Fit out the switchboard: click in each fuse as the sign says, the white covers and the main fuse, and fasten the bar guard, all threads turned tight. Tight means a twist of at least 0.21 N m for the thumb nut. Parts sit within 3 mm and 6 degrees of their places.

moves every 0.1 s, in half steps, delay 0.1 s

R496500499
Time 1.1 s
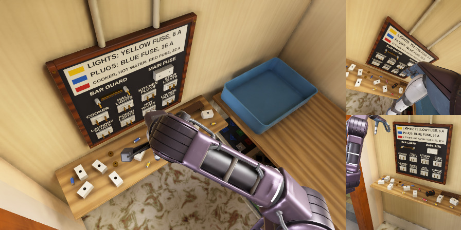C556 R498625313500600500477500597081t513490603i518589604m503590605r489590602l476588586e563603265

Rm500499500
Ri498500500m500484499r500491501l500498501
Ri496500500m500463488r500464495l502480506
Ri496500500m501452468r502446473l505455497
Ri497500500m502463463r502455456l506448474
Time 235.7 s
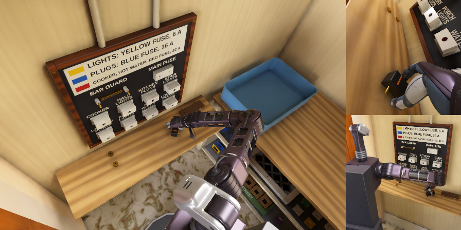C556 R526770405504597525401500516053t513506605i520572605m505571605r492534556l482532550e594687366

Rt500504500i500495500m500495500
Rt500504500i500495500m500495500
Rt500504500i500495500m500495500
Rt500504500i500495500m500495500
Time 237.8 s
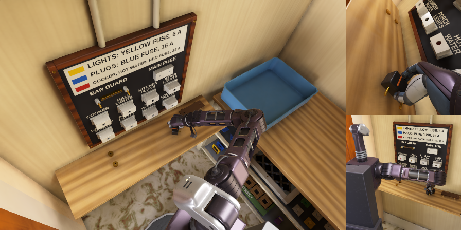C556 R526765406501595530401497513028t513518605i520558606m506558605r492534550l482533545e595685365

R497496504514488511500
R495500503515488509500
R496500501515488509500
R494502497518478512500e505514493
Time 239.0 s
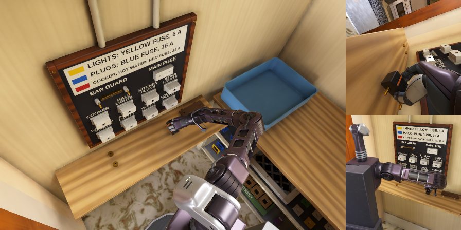C556 R523764403459585534419484443028t513518604i520558606m506559605r492535548l482534544e594689365

R503498484495448473500
R503500486498452471500
R502502488498460471500
R500508490498470477500
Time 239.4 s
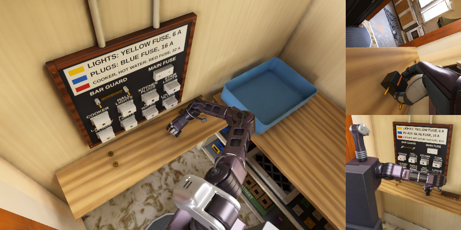C556 R524765400467593518443495418028t513518604i520558606m506559605r492535548l482534544e587693368

R500514492497480483500
R499518496498490489500
R498518498501496496500
R498516498
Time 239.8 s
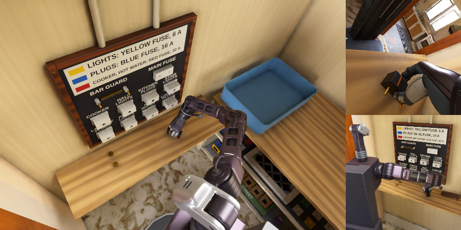C556 R525768398477597511456500410028t513518604i520558606m506559605r492535548l482534544e581696371

R501510496
hold
hold
R498500498t506539482i497477491r500501499l500501499
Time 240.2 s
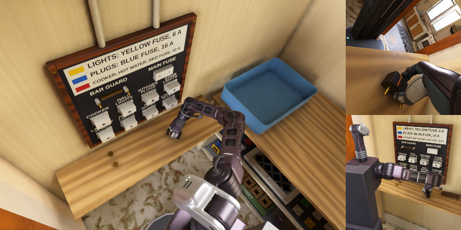C556 R525770398477597512457501410028t513518604i520558606m506559605r492535548l482534544e580697371

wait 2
R500502498t503528490i496485495m499487495
Rt500507499i498496499m500497499
Rt500499500i500502500m500502500
Rt500497500i501504500m500504500
Rt500494499i501507500m500507500r500499501l500499501
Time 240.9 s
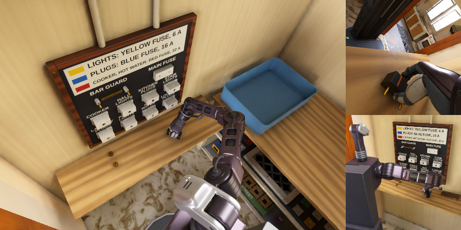C556 R525770398477597512457501410030t513516605i521559606m506559605r492536547l481535543e580697370

Rt500483499i500519499m499520500r500500503l500498502
Rt500474498i499526499m499528500r500499503l501498505
R498498498r500498504l501499503
Rt500488499i498511499r500499505
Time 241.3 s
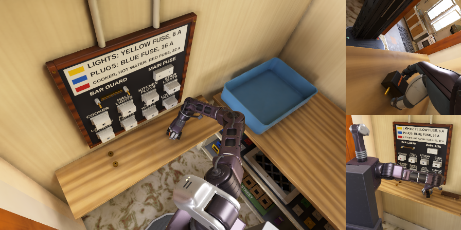C556 R525771398477597512457501410063t513501604i522577606m506577606r492535549l482534545e580697371

Ri499504499m500503500l500500501
Rl500500501
Rr500500502
Rl500500501
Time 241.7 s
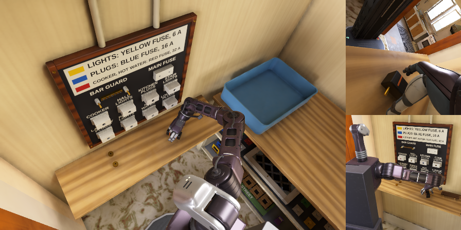C556 R525771398477597512457501410081t513489603i520589604m505589605r492534555l482533547e580697371

Rl500500501
Rl500500501
Rl500500501
R498496498l500500501
R498486498
R498476498502502502500
R496468499503510507500l501500501
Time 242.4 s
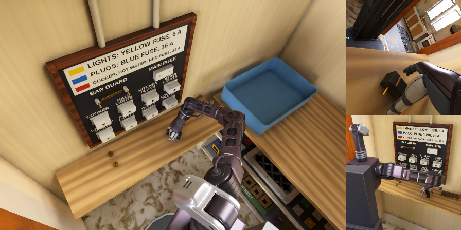C556 R525769398477597512457501410081t513489603i520589604m505589605r492534555l482533549e580697371

R492466498506518511500
R488472498511528518500
R484480497516536523500
R482488497517544526500
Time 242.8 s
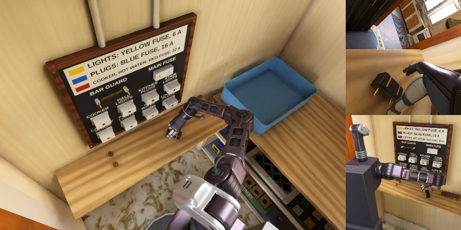C556 R523763399470593522443501418081t513489603i520589604m505589605r492534555l482533550e587692369

R481492494519550526500
R483492495518554524500
R487492495516552521500
R491494496511540514500
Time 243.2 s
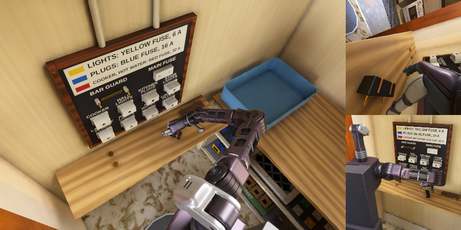C556 R519761399467583544418498443081t513489603i520589604m505589605r492534555l482533550e596686365

R494496497507528505500
R494498497506520503500
R494498497505520505500
R495498495505520505500
